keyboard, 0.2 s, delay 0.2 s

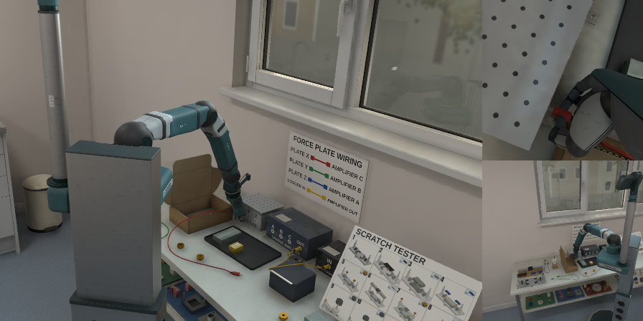R 35 980 1904, -10 69 72, 36 70 -62, 3, tips 17 34 106, 19 57 108, 6 45 63. Base. Camera 1012, 2 36 93, 100 -6 0

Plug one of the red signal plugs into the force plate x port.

> d1 i1 l1 x2 thumb 1 1 -1 index 0 -2 -2
